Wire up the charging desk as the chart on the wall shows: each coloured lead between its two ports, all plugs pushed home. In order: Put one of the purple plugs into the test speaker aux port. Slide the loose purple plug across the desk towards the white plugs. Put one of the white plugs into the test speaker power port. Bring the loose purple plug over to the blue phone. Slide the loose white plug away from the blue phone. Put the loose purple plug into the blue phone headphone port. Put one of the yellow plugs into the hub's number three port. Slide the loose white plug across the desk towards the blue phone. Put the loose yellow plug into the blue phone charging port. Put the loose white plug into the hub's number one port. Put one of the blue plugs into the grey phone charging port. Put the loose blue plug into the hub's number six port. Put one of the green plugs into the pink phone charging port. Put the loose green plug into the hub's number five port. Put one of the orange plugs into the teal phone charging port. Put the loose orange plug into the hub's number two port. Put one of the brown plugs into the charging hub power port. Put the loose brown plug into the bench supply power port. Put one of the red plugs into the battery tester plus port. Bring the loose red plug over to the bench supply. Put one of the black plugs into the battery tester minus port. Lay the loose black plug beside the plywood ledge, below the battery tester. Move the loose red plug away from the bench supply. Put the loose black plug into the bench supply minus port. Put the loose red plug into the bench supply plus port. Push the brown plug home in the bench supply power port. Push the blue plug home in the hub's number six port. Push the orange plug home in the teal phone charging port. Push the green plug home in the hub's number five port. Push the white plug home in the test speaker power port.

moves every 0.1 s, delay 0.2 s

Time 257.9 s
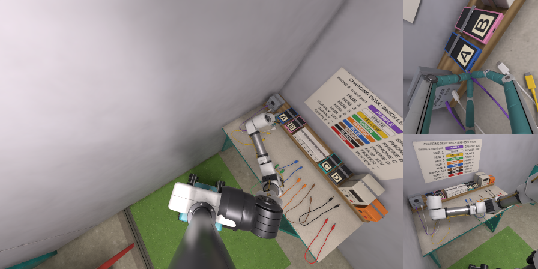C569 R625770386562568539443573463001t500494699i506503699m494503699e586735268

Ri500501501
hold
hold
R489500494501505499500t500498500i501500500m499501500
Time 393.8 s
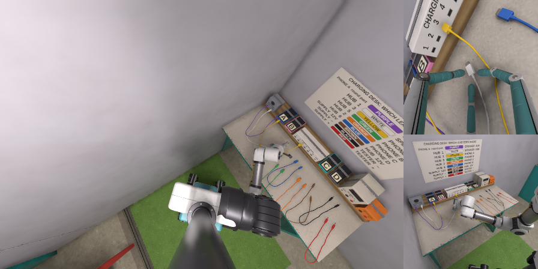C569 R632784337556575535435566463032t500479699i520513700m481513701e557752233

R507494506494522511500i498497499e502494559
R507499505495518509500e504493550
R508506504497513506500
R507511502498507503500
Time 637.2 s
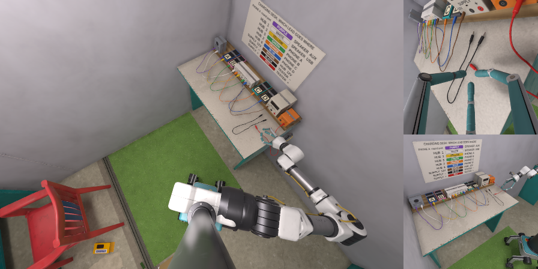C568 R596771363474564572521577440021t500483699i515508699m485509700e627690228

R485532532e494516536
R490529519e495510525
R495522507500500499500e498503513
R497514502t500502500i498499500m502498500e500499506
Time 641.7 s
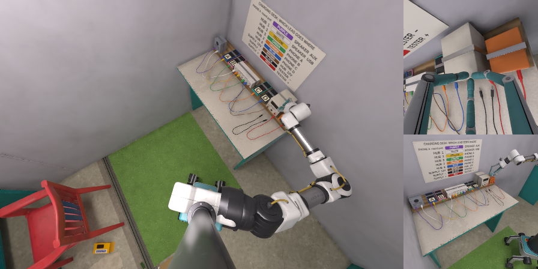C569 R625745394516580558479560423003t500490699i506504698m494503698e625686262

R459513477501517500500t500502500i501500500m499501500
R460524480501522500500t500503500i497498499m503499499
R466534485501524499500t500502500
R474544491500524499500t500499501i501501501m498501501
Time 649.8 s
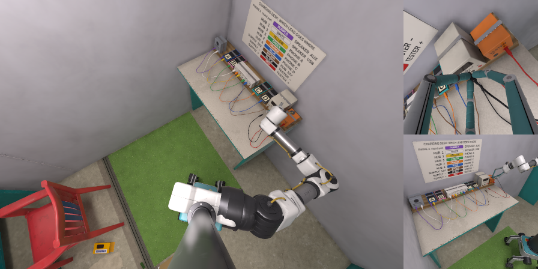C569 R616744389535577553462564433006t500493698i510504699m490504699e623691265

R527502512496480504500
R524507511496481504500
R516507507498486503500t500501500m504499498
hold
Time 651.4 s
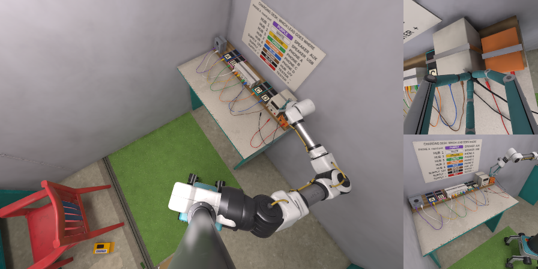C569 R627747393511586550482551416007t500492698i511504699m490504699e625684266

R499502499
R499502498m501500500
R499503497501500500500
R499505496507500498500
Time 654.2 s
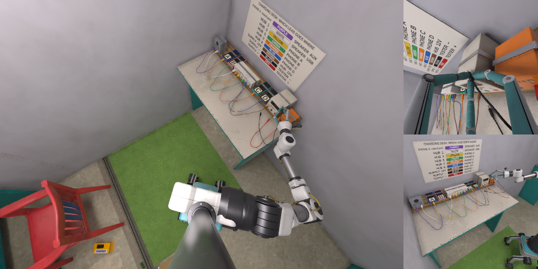C568 R627750393522526594494597475006t500490698i508505699m492504699e609721236

R473498486501514500500
R469499483500519500500
R474507481500523500500
R482514479500524500500
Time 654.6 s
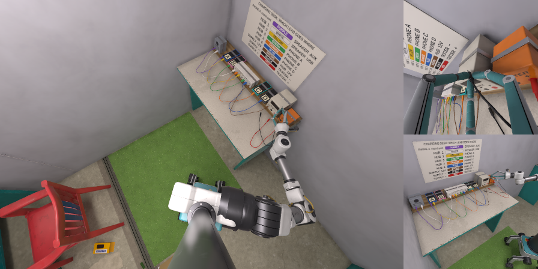C568 R622749389531524592492597477006t500490699i508505699m492504699e604726234

R493521480500525500500
R500524482500525500500
R503529487500525500500
R502532492500524499500
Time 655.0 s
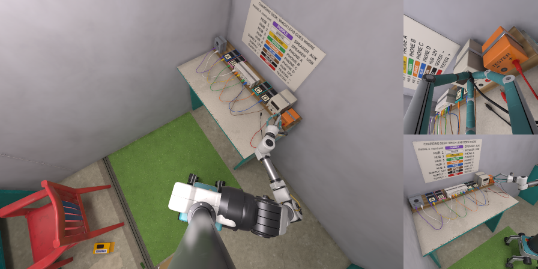C568 R619754382555525580486597480006t500490699i508505699m492504699e592736237

R499534497500524499500
R497534500500523500500
R496533502500518500500i484489493m517491493
R496530502500512500500
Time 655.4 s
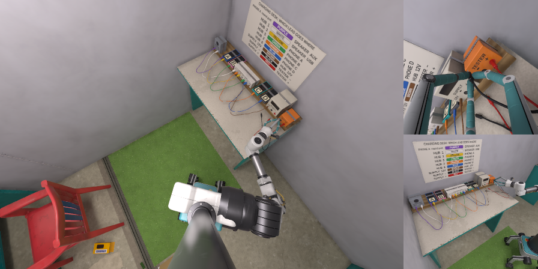C568 R622764378575524562481597484006t500490699i508505699m492504699e577744246

R498521500
R499512499
Ri483490493
hold
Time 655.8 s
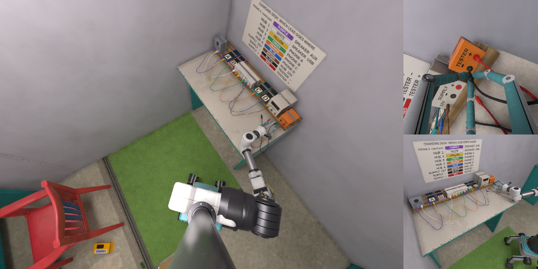C569 R622773377582524551479597487006t500490699i508505699m492504699e572746252

hold
hold
R503500502498499502500
R507500504497498504500
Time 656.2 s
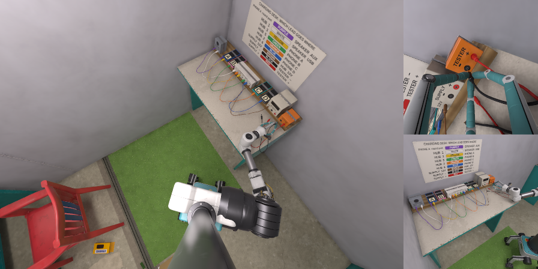C569 R623774377582524551479597487006t500490699i508505699m492504699e572746252

R509500506497498504500
R508500505498498503500
hold
hold
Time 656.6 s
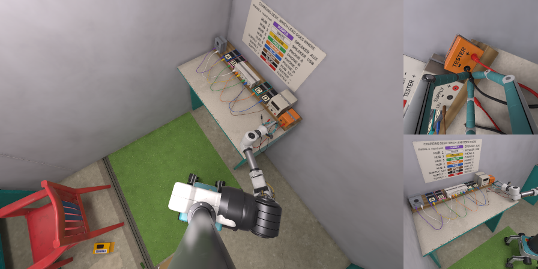C569 R625774379580529552476596484006t500490699i508505699m492504699e573745253

hold
hold
R501501500t500515494i479488490m520488490
R502501500501501499500t500516494m521488490
R503500501i478487490m522488490
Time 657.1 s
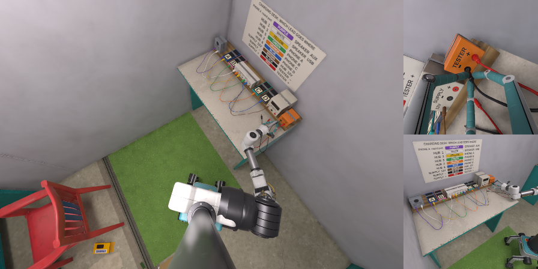C569 R626774379580530552475595483006t500490699i508505699m492504699e574745253

R502500501t500516494
R502500501500500500500
R502500501
R502500501
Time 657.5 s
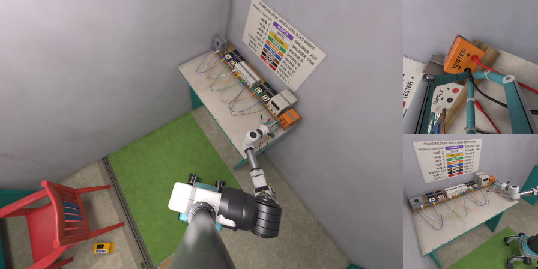C569 R627774380580529552476596484005t500491698i508505699m492504699e574745253

R503500502
hold
hold
hold
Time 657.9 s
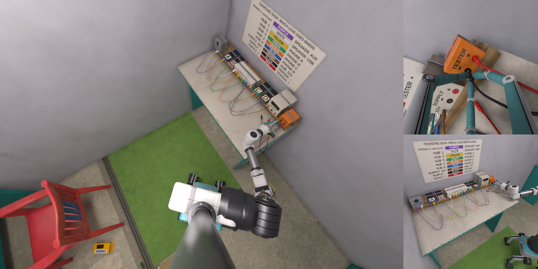C569 R627774380580529552475596484005t500491698i508505699m493504699e574745254

R503500501t500517494i477486489m523486489
R504499502t500518493i476485488m524486488
R506499503m525486488
R507499504i475485488
R507500504
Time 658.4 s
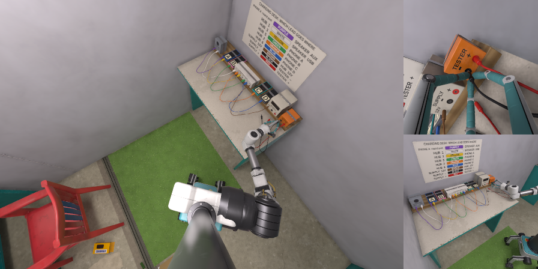C569 R628774381580529552475596484005t500491698i508506699m493505699e575745255

R506499504
hold
hold
hold
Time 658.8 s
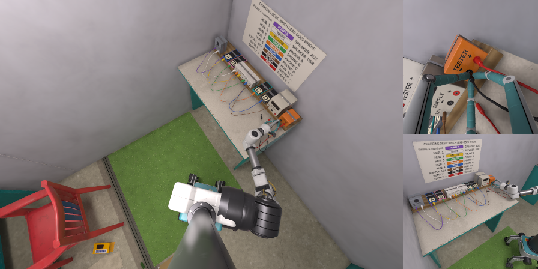C569 R630774382580529552475596484005t500492698i507506699m493505699e575744255

R507500503t500520492i472482485m528483485
R508499504t500521491i471481484m529482484
R509499504
R509499504
hold
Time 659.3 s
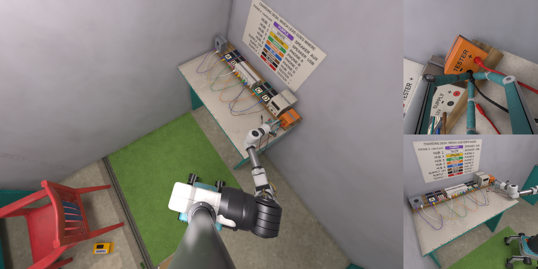C569 R631773382580530552475596484004t500493697i507507699m493505699e576744256

hold
R506500503
hold
hold
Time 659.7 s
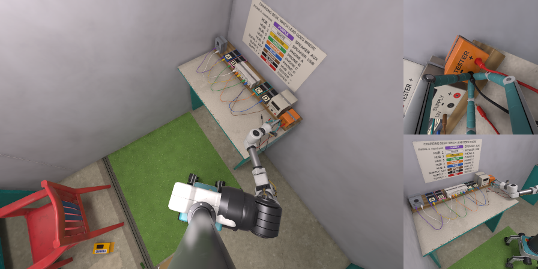C569 R632773382580530552475596484004t500493696i507508699m493505699e577744256

R501500500t500517494i475481486m526484486
R499499498t500506498i487489493m514491493
R497500497t500494502i502497499m499500499
R495499496t500490503i508501501m493503501
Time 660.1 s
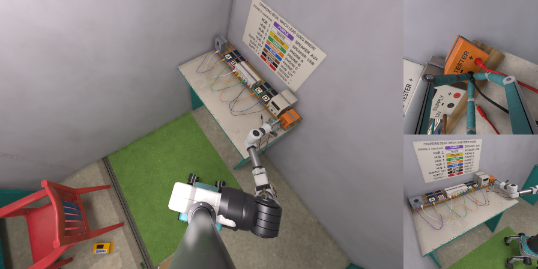C569 R631773382580530552475596484005t500493697i507508699m492505699e576744255

R489499494t500490503i508501501m493503501
R483499490500500500500t500494501i508502501m494503501
R474496485498500503500t500499500i506501501m498501500
R470489482496501506500i504501500m501500500
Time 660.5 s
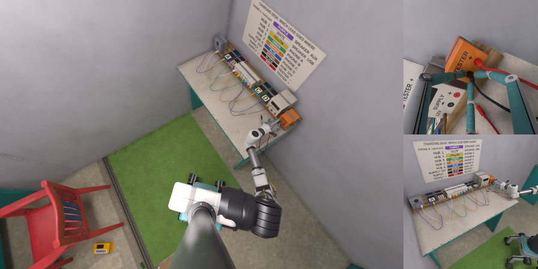C569 R628773380580529552475596484021t500482700i514508700m485509700e574745254

R471478483494501509500t500501500
R477470487493500511500i500501500m501500500
R481475492491496512500i498500500
R482485496490492512500m499500500
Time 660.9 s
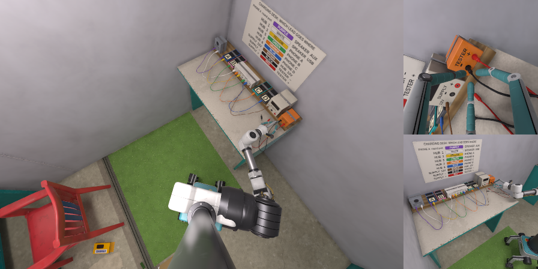C569 R619768375577539550467592479023t500483700i518509700m486509700e571747250

R482495499490488511500
R482498500490486511500
R483499501490486511500
R483499501490486512500
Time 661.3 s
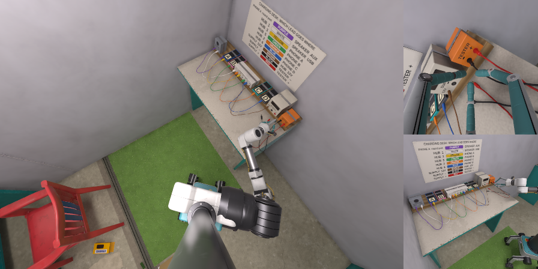C569 R613765374565555553458584465022t500483700i516509700m485509700e573746249

R483499501490486512500
R484499501490487511500
R488499500493490507500
hold
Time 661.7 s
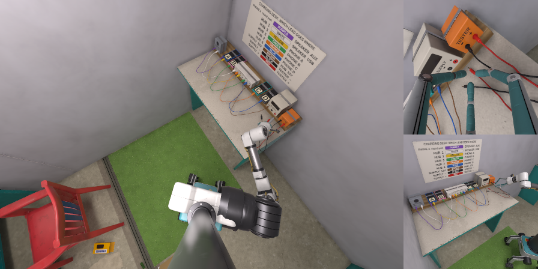C569 R606766375549568554455573448022t500483700i516509700m485509700e578744250

hold
hold
hold
R499501500501493500500
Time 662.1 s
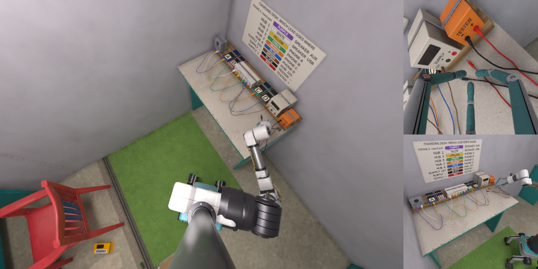C569 R604766375544572554455570444022t500483700i516509700m485509700e580743250

R499501500503485499500
R500501500504478499500
R500501499504475499500
R500501500504475499500
R499501500504475499500e537475469
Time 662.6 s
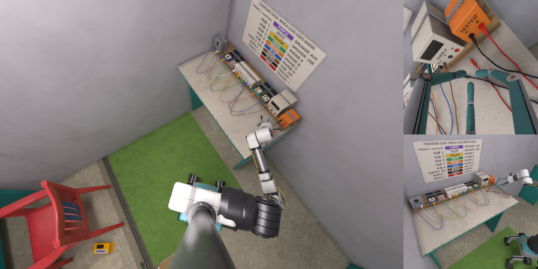C569 R604766376535570563466572439022t500483700i516509700m485509700e588739242

R499501501505475499500
R499500501505476499500
R500500501504483499500
hold
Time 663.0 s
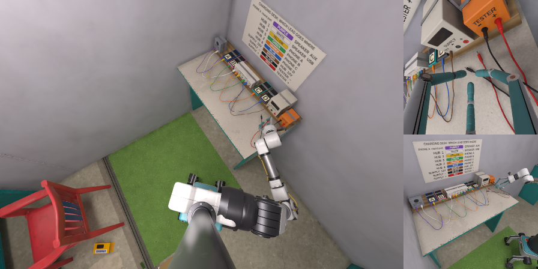C569 R603766377516566573485575436022t500483700i516509700m485509700e599732234

hold
hold
R498500500
hold
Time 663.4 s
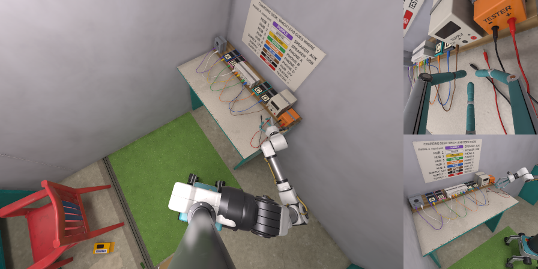C568 R602766378508564576493577436022t500483700i516509700m485509700e602728232

hold
R499506508500499500500
R500512518499498499500
R502520530499497499500
R503526539499496499500e506494534
R503531542e503496536
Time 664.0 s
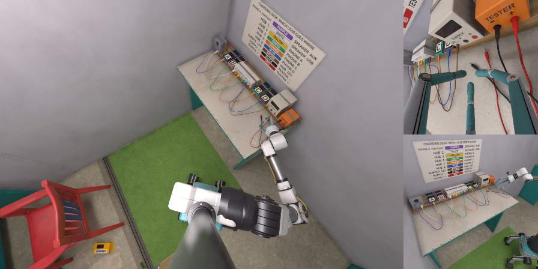C568 R602768381507564576494576436022t500483700i516509700m485509700e601729237

R503533539e502495535
R501533526e501496524
R500529514
R500522504
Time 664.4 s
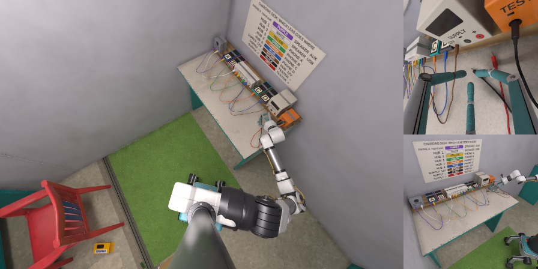C569 R603778394505565576496576435022t500483700i516509700m485509700e601728249

R499514500t500503500i497498500m503499500
R499507499t500505500i495497500m505497500
R498505499t500505500
R499505499t500505500i495498500m505498500
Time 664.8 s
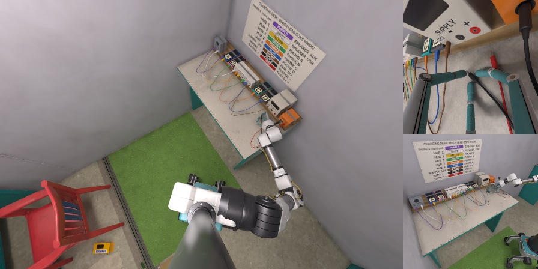C569 R604785396505565576496576435018t500485700i514507699m486507699e600729251

Rt500504499i495499499m505499499
Ri495499498m505499498
Rt500501500i498502500m502502500
R498501499m502502500
